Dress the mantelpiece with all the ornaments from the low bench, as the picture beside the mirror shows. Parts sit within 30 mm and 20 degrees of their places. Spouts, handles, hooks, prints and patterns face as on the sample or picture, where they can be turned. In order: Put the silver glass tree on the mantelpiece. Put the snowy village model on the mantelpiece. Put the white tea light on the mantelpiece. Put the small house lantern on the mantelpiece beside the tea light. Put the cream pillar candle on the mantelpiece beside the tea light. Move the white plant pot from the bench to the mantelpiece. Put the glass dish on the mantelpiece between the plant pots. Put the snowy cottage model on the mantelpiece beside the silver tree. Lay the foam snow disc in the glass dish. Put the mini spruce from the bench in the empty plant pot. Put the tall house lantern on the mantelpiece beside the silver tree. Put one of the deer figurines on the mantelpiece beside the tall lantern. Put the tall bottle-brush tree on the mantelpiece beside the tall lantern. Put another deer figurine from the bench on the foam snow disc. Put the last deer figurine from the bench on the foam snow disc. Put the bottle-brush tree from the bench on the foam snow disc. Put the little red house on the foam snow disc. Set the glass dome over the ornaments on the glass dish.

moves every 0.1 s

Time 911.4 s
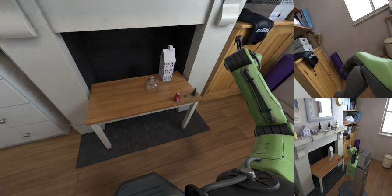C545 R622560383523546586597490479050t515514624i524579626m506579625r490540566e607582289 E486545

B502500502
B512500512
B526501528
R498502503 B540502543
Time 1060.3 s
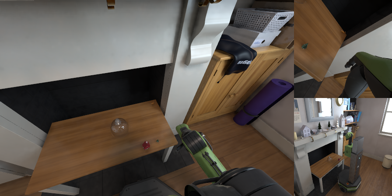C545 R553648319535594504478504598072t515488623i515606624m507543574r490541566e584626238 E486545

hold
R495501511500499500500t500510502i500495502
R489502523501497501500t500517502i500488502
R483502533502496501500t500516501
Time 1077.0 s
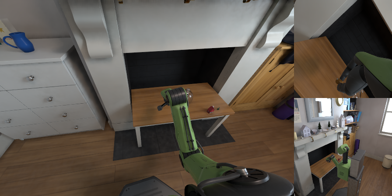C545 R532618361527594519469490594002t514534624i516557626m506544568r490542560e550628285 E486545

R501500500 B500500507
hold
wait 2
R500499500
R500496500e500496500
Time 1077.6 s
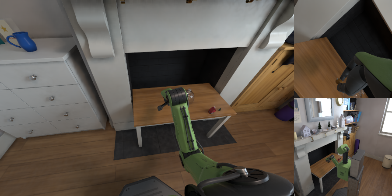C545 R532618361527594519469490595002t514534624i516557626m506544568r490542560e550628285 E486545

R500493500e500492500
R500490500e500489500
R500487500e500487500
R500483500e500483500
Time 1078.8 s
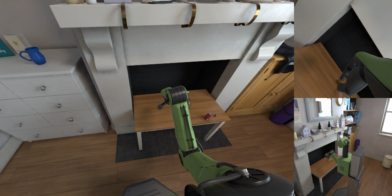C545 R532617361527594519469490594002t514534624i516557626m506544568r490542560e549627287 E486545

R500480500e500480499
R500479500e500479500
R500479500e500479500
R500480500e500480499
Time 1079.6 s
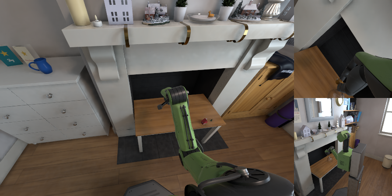C545 R532617361527594519469490594002t514533625i516556626m506544568r490542560e549627287 E486545

R500479500e500479500
R500478500e500479500
R500479499e501479499
R500478500e500479500
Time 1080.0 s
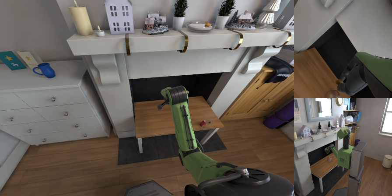C545 R532617361527594519469490594002t514533625i516556626m506544568r490542560e549627287 E486545

R500479500e500479500
R500479500e500479501
R500480500e500480500
R500480500e500480500
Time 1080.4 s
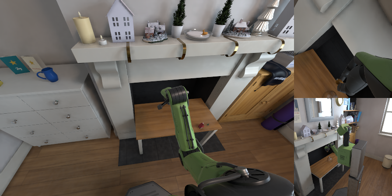C545 R532617361527594519469490594002t514533625i516556626m506544568r490542560e549627287 E486545

R500479500e500480500
R500480500e500480500
R500480500e500480500
R500481500e501480499
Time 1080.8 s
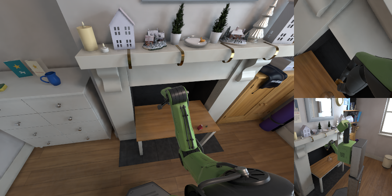C545 R532617361527594519469490595002t514533625i516556626m506544568r490542560e549627287 E486545

R500479500e500479500
R500479500e500479500
R500478500e500479501
R500480500e500480500
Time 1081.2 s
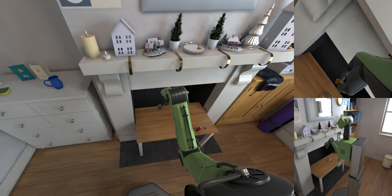C545 R532617361527594519469490595002t514533625i516556626m506544568r490542560e549627287 E486545

R500480500e500480500
R500480500e501480499
R500479500e500479500
R500479499e500479500
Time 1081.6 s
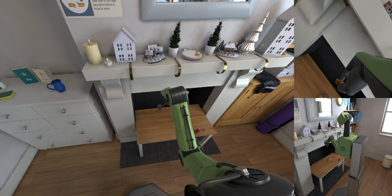C545 R532617361527594519469490594002t514533625i516556626m506544568r490542560e549627287 E486545

R500479500e500480500
R500481500e501480499
R500484500e501481497
R500487500e501484496
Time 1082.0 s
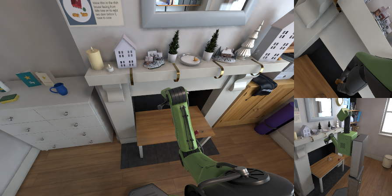C545 R532618361527594519469490594002t514533625i516556626m506544568r490542560e549627286 E486545

R500490500t502507498i501494498e501488498
R500493500e500493499
hold
hold
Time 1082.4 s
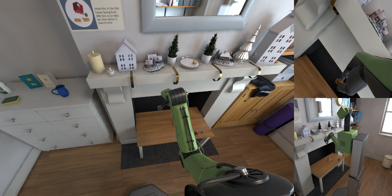C545 R532619361527594519469490594002t514534625i516557626m506544568r490542560e549628285 E486545

hold
R500496500
R500489500e500490501
R500482500e500482500
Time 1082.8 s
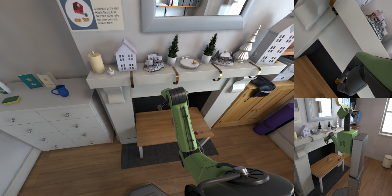C545 R532618361527594519469490594002t514534625i516557626m506544568r490542560e549628286 E486545

R500476499e500478502
R500475499e499478503
R500476500e499478502
R500479500e500479500
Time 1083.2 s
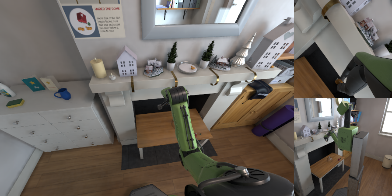C545 R532617361527594519469490595002t514534625i516557626m506544568r490542560e549627287 E486545

R500480500e500479500
R500480500e500480500
R500482500e500481499
R500487500e501484495
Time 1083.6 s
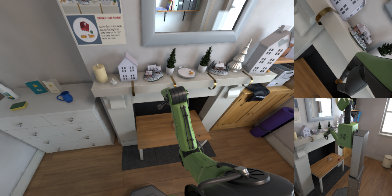C545 R532617361527594519469490595002t514534625i516557626m506544568r490542560e549627286 E486545

hold
hold
hold
hold
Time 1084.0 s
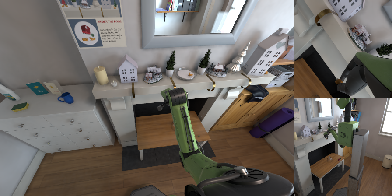C545 R532619361527594519469490594002t514534625i516557626m506544568r490542560e549628285 E486545

hold
R506491505500502499500
R513482510500505499500
R520473515500508499500
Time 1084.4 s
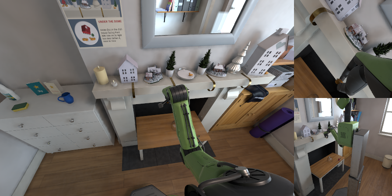C545 R535615363528594518472490596002t514534625i516557626m506544568r490542560e551625289 E486545

R524467519500509499500
R526465524500510498500
R526466527499509499500
R525471532499508499500
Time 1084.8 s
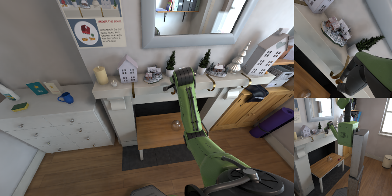C545 R546600373532594513486491599002t514534625i516557626m506544568r490542560e555613304 E486545

R525476536499507499500
R525480540499506500500
R524484542500504500500
R523488541500503500500i501493498
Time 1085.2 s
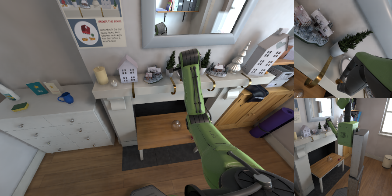C545 R556591390533594508495493600002t514534625i516557626m506544568r490542560e557600315 E486545

R521491540499502501500t501507498i501492497r500500499
R519495536500502501500t501508498i501491497m500500499
R515501529500501501500t501509498m500500498r500500498
R509509519r500501498
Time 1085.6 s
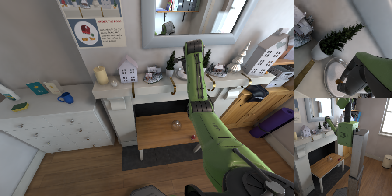C545 R565589405532595505498495600002t514534625i516556626m506544567r490542559e557588321 E486545

R504515509501500500500m500500498
R501515503501501500500
R500512500
R500509500
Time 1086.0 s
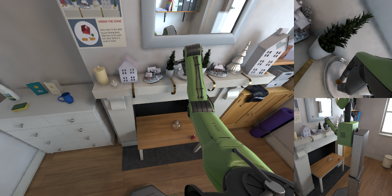C545 R566595408531595505499495600001t514534625i516556626m506545565r490543558e557589321 E486545

R500507500
R499504500
R499501500
hold
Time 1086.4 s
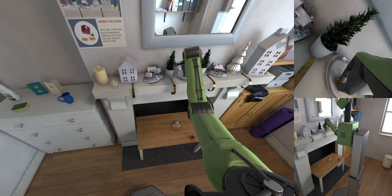C545 R566597408531595505499494600001t514534625i516556626m506545565r490543558e557591320 E486545

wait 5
Rt501504499i501495499
Rt500499500i500499500
Rt500498500i500501500
Rt500498500i500503500
Rt500497500i499504500
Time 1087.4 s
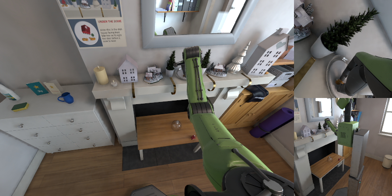C545 R566597408531595505499494600005t514531625i516558626m506544565r490543558e557591320 E486545

Rt501495500i499508500m500500502r500499502
Rt501497499i499506499m500501504r500499505
Rm500501504r500499505
Rt501501500i500501500m500499506r500499505
